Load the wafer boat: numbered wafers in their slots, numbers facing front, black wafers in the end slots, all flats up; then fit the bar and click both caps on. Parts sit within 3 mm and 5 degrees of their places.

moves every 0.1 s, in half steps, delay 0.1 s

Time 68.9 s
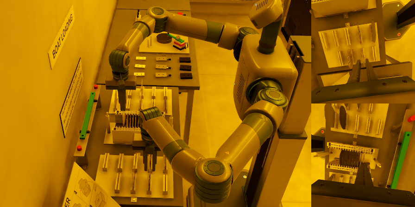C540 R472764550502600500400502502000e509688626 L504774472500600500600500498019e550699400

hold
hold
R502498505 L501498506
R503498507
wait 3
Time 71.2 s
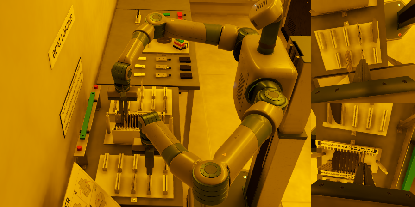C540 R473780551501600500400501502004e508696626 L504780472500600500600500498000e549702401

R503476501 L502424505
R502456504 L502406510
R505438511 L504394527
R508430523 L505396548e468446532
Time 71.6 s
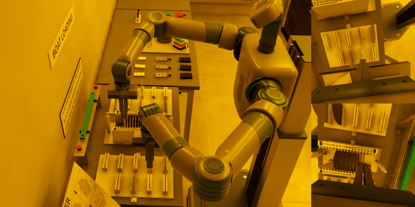C540 R473776551500600500400500502004e509694627 L504769473500600500600500498000e549697401

R515442552 L504414577
R520462583500500500515e523476575 L504438599
R526482609e531486596 L505464617
R530496618e537496604 L504482624
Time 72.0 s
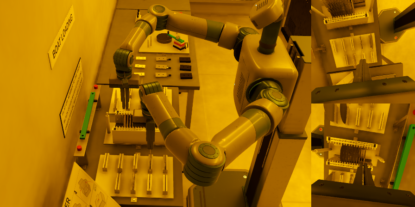C540 R475766558500600500400500502012e511688635 L504753484500600500600500498000e542688408

R532502622e542506606 L506494625501500502500
R532504622e547506604 L505498625
R532504622e553506601 L506500625
R531504620e558506599 L506500625
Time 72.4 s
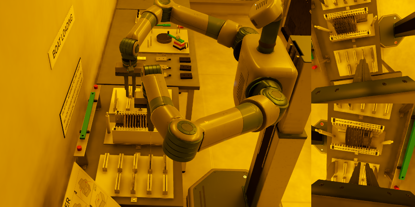C540 R479766580500600500400500502019e519688655 L504751507499600500600501498000e527683425

R531504620e560510593 L506498625501500502500
R531504620e567510593 L505498625
R532504622 L506500623
R530506618 L506508618
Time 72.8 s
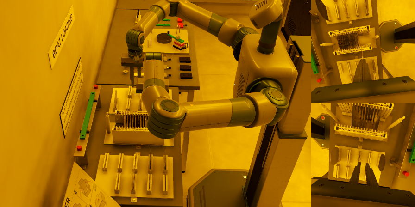C540 R484767602500600500400500502019e531689673 L505751530499600500600501498000e516680446

R527510607 L504528595501500502500
R524516590 L503550569
R518524564 L503558536
R512528541 L502552514
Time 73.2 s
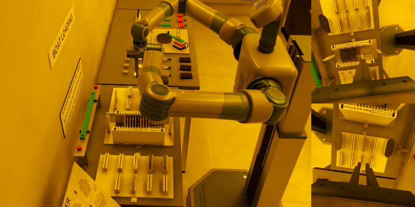C540 R489769623500600500400500502019e543692688 L505756548498600499600502498000e510683464

R506524519 L501534502e495518504
R503516507 L501522497501500502500
R503508501
L504502498501500502500
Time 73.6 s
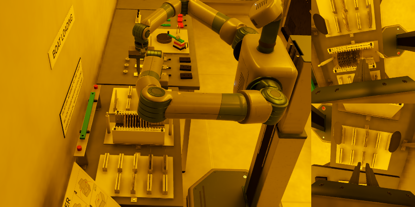C540 R490774628500600500400500502019e547695691 L505764550498600500600502498000e508687466

hold
hold
hold
hold
hold
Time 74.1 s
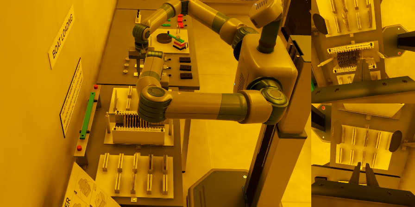C540 R490774629500600500400500502019e547695691 L505764550497600500600503498000e508687466

R502496495 L502498495
L501498493
R502496495
hold
R503498497
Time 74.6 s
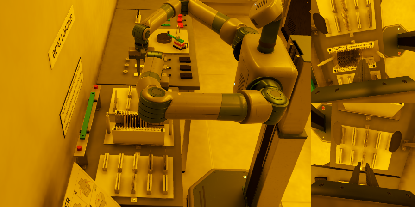C540 R490774628500600500400500502019e547695691 L505764550497600500600503498000e508687465

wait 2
R501510497e497498497 L502518499
R501526497 L502544499
R502532499 L501562497
R502526499500500500492 L499566498
